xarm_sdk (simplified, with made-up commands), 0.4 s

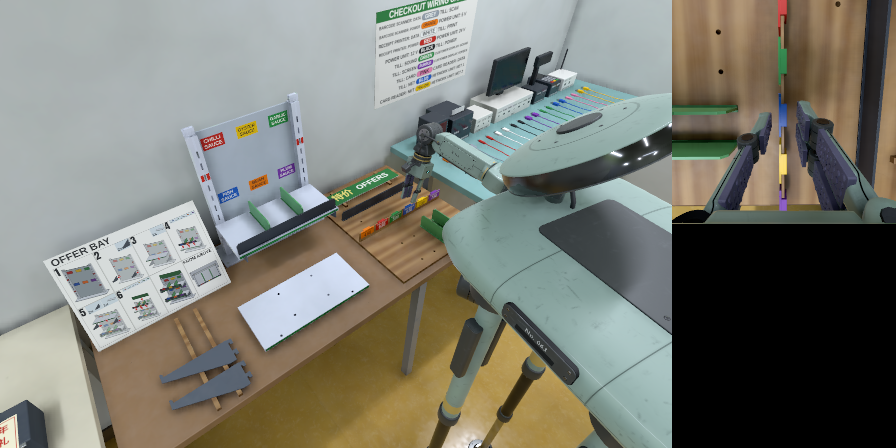R 774 -156 104, -4 25 -97, 98 20 1, 27. Base. Camera -163 526 983, 69 -28 -66, -41 -91 -5
arm.set_servo_cartesian([774.5, -156.3, 104.3, 179.7, -14.6, 101.6])
arm.set_gripper_position(191)
base.move(0.0, 0.0, 0.0)

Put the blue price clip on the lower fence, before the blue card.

arm.set_servo_cartesian([774.4, -156.1, 84.8, 180.2, -14.8, 102.0])
arm.set_gripper_position(149)
base.move(0.0, 0.1, 0.0)
